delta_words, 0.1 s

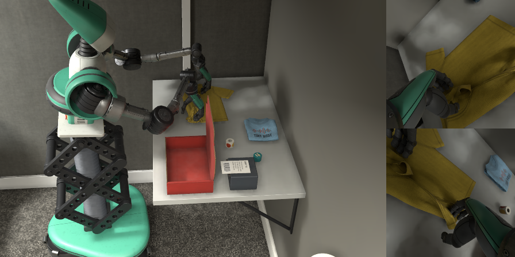R -20 1350 1873, -46 89 -4, 88 46 5, 49, tips 15 16 124, 21 80 125, 4 80 125, -13 78 122, -28 79 109. L 25 1347 2087, -45 89 -2, -89 -45 -4, 42, tips 15 -18 124, 21 -75 126, 4 -76 125, -13 -76 122, -27 -78 109. Base. Camera 1381, 0 61 79, 100 0 0

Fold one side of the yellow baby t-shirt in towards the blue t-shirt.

R right 3 up 2 tipaway 1 tipright 4 open 1t500500500i500501501m500500501r500499500l500500501 L right 4 up 5 away 1 tipright 4 close 1t500501500i500500500m500500500r500500500l500500500 B500500500
